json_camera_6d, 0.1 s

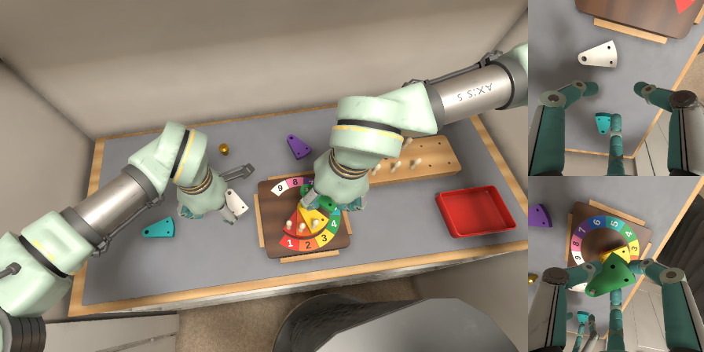R 127 42 540, 1 42 91, -5 91 -42, 41, tips 0 -29 146, 24 13 146, -25 14 146. L -109 71 600, 5 43 90, 77 55 -31, 55, tips 0 36 146, 31 -18 146, -31 -18 146. Base. Camera 683, -5 -43 -90
{"right": {"position": [0.127, 0.042, 0.540], "rotation": [0.999, 0.042, -0.034, -0.053, 0.908, -0.415], "gripper": 0.041, "thumb": [0.000, -0.029, 0.146], "index": [0.024, 0.013, 0.146], "middle": [-0.025, 0.014, 0.146]}, "left": {"position": [-0.109, 0.071, 0.600], "rotation": [0.633, -0.711, 0.305, 0.772, 0.554, -0.311], "gripper": 0.055, "thumb": [0.000, 0.036, 0.146], "index": [0.031, -0.018, 0.146], "middle": [-0.031, -0.018, 0.146]}, "base": [0.000, 0.000, 0.000]}

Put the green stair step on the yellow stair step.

{"right": {"position": [0.127, 0.046, 0.548], "rotation": [0.999, 0.042, -0.034, -0.053, 0.908, -0.415], "gripper": 0.026, "thumb": [0.000, -0.015, 0.141], "index": [0.012, 0.003, 0.141], "middle": [-0.011, 0.003, 0.139]}, "left": {"position": [-0.108, 0.071, 0.600], "rotation": [0.633, -0.712, 0.304, 0.772, 0.554, -0.311], "gripper": 0.055, "thumb": [0.000, 0.035, 0.146], "index": [0.031, -0.017, 0.146], "middle": [-0.030, -0.018, 0.146]}, "base": [0.000, 0.000, 0.000]}
